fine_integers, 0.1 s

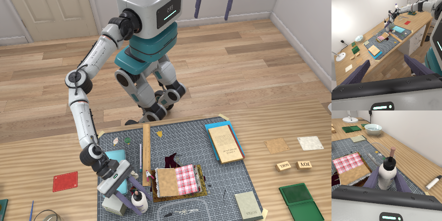R 533 -723 831, 82 -1 -57, -1 -100 0, 50. L 340 50 1122, 26 -74 -62, -97 -20 -16, 128. Camera 722 -847 1672, -35 49 -80, 82 58 0
53318,-72287,83054,27823,-180,14481,4971,34015,4950,112240,18762,-16476,10546,12800

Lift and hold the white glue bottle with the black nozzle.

53286,-72296,83034,27813,-175,14469,4157,34018,4951,112238,18764,-16475,10545,12800
